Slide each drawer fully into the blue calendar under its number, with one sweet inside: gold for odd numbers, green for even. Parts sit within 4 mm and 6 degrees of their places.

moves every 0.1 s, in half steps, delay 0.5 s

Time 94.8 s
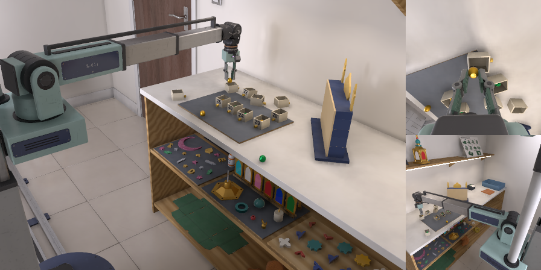C530 R538678715500600500595500532022e521620697

R500528500
R500542500
R500546500
R500542500
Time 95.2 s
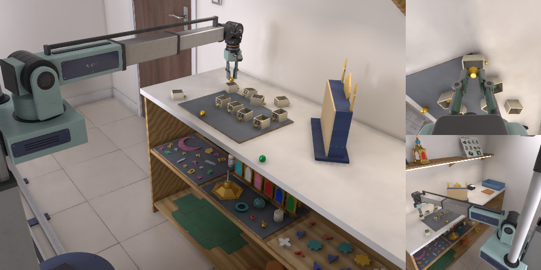C530 R539678716501600500595499532022e521620697

R500534500
R500522500
R500512500
R500506500
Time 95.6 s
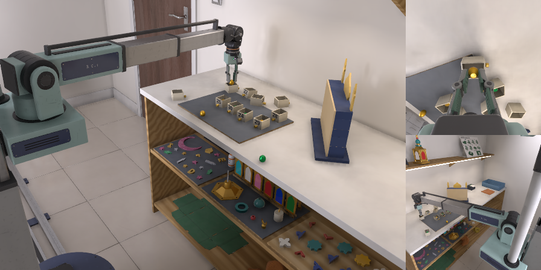C530 R539683716501600500595499532022e521623697

R500504500500498502510
R500502500500500502504
hold
R500500500500500500500
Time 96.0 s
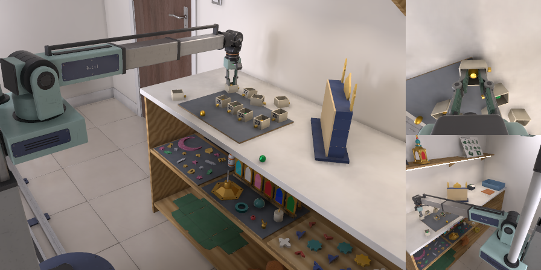C530 R539689716501600500595499532022e521629697

hold
R500500500500500500495
hold
hold
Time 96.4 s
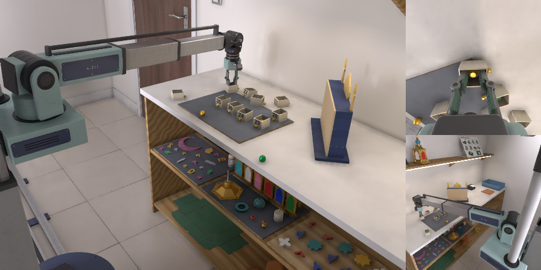C530 R539689716500600500595500532025e522630698

hold
hold
hold
R500482498
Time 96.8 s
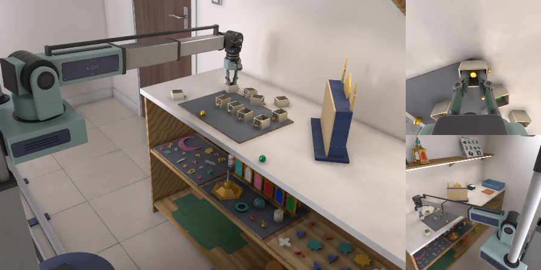C530 R539689716500600500595500532020e522630697

R500464492
R505446464500498500500
R508442430500496500500
R513456394500494500500
R514478374500492500518
R516494364500492500500
R516502360500492500500
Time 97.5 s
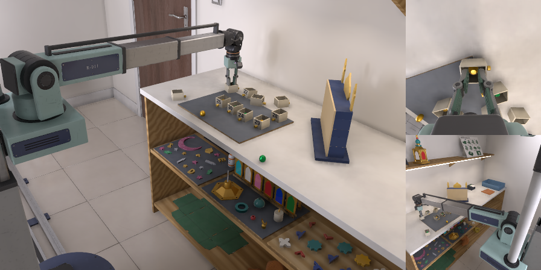C530 R539685715500600500595500532020e522628697

R516502360498492500500
R516502360498492500500
R516502360498492500500
R516504360500492500500
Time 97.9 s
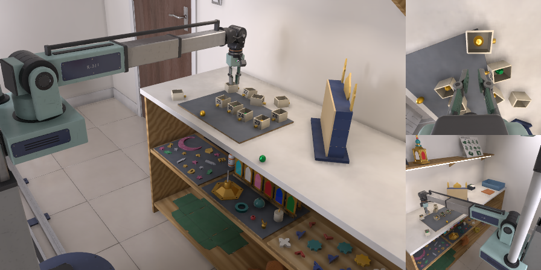C530 R541679697500600500593500536021e523621683

R516504360500492500500
R516502360500492500500
R516502360500492500500
R516502360500492500500
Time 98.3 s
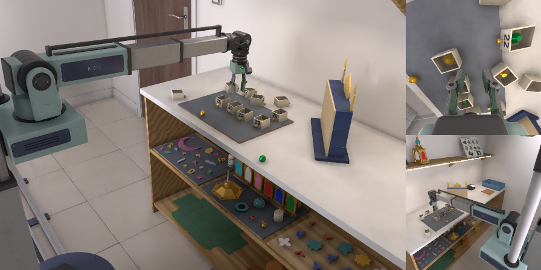C530 R544679670500600500591500541038e524621655

R516502360498494500500
R516502360498494500500
R516502360498492500500
R516504360500492500500
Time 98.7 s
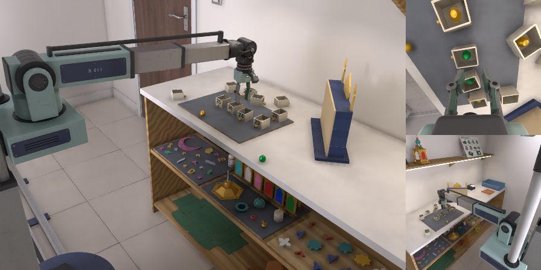C530 R547679646500600501589500545038e526621633

R516504360500492500500
R516502360500492500500
R516502360498492498500
R516502360498492498500
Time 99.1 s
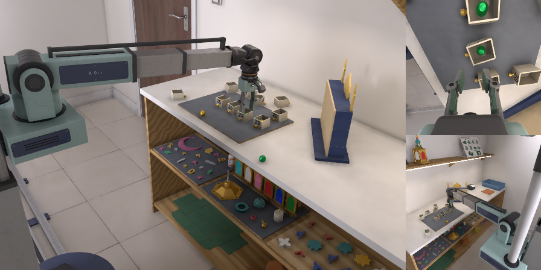C530 R549680625500600500588500548038e527621617

R516502360498492500500
R516502360500492500500
R516502362500492500500
R516502370500494500500
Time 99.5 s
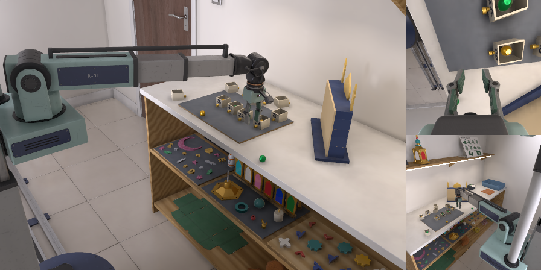C530 R553680597500600501585500553038e529622590

R513500394498494500500
R510500424
R505500458
hold
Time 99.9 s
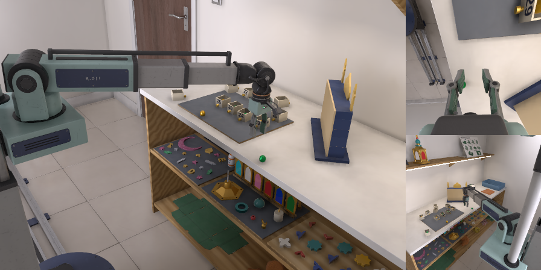C530 R556681573500600501582500557038e531622569

hold
hold
R500516500
R500532498
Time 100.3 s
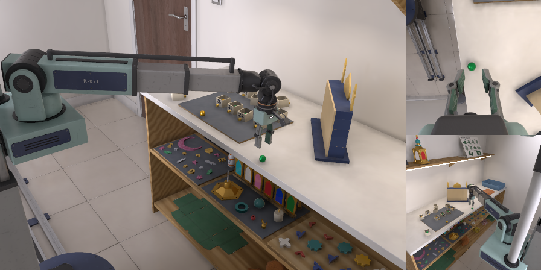C530 R557681559500600500581500559038e532622557

R500546498
R500552498
R498548500
R500538500
R500524500
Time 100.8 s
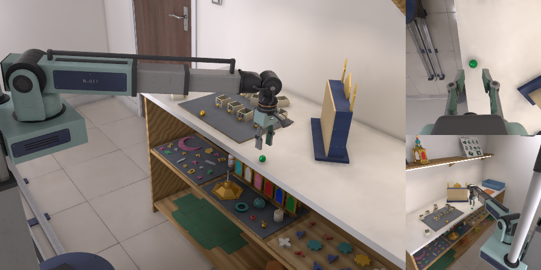C530 R557681558500600500580500559038e533623555

hold
R500504500
hold
R500500500500500500481
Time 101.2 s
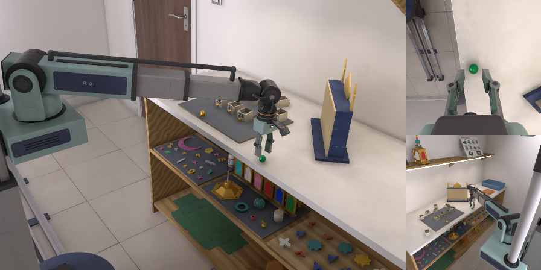C530 R557690557500600500581500559038e533630555

hold
R500500500
hold
hold
hold
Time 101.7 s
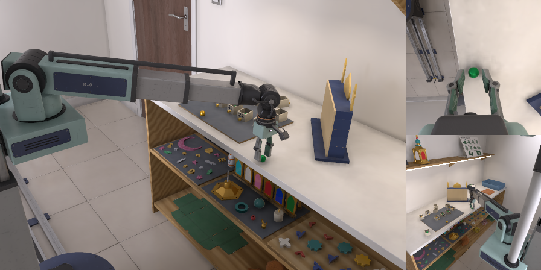C530 R557693557500600500581500559038e533632555

R500500500500500500496
hold
hold
R500484502
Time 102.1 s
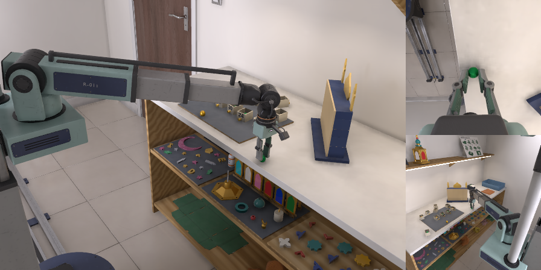C530 R557693557500600500581500559022e533632555

R502462506
R509436528
R518424555
R531438589
R541464613
R546484629
R548494634
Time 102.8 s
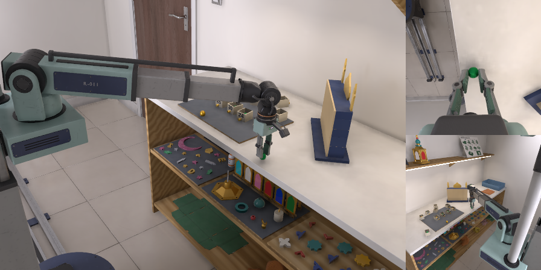C530 R558689558500600500581500559022e533630555

R548498634
R548498634
R548498634
R546498635
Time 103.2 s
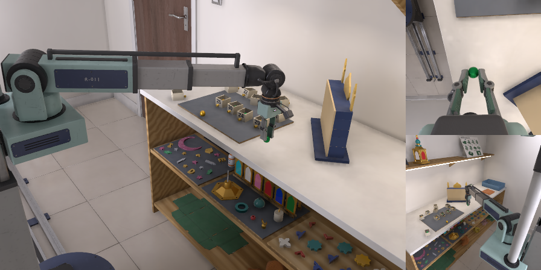C530 R563679573500600499581500559022e537621567

R546498635
R546498633
R546498631
R544496625
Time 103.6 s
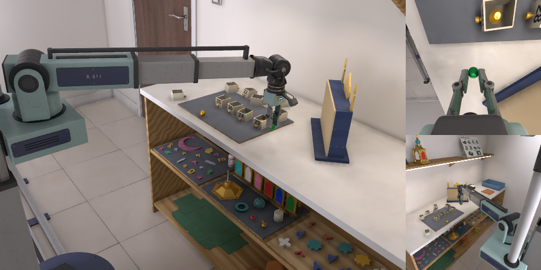C530 R571679596500600499581501559022e546620587

R537498603
R526498573
R515498540
hold
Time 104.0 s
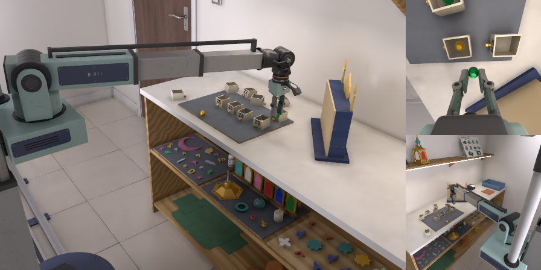C530 R579678620500600499581500559022e555620608

hold
R500500500
hold
hold
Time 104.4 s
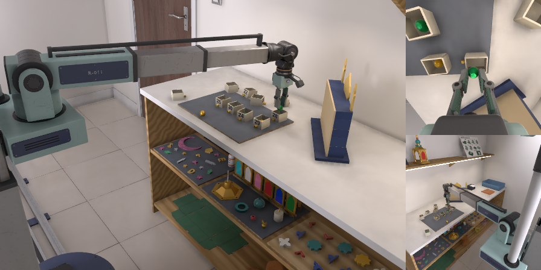C530 R585678636500600499581500559022e562620626

R500514500
R500528500
R500542500
R500546500
R500542500
R500534500
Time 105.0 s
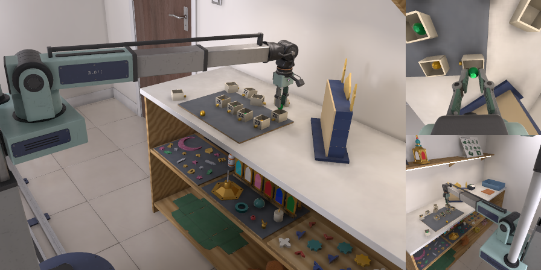C530 R586678638500600500581500559022e563620627

R500522500
R500514500
hold
R500504500500500500510
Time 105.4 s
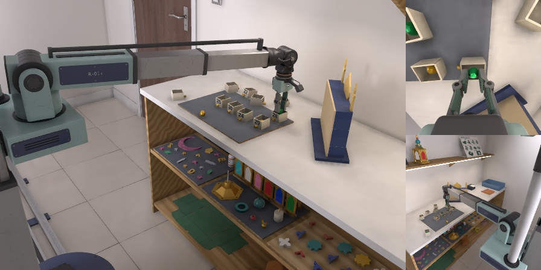C530 R586685638500600500581500559022e563625627

R500502500500500500504
R500500500
hold
hold
